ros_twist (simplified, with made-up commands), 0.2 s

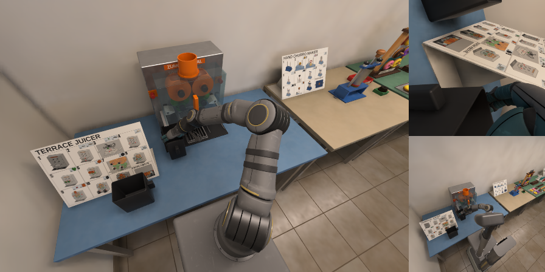R 549 94 152, 49 -3 -87, 0 100 -3, 81, tips 13 -11 103, 18 91 102, 4 88 106. Base. Camera 12 131 786, 60 -23 -77, -36 -93 0

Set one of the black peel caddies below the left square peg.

twist: {linear: {x: 0.011, y: -0.002, z: 0.000}, angular: {x: 0.02, y: 0.00, z: -0.01}}
gripper: {position: 0.073}
thumb: {thumb_x: 0.000, thumb_y: 0.000, thumb_z: 0.000}
index: {index_x: 0.000, index_y: 0.000, index_z: 0.000}
middle: {middle_x: 0.000, middle_y: 0.000, middle_z: 0.000}
cmd_vel: {linear: {x: 0.000, y: 0.000}, angular: {z: 0.00}}
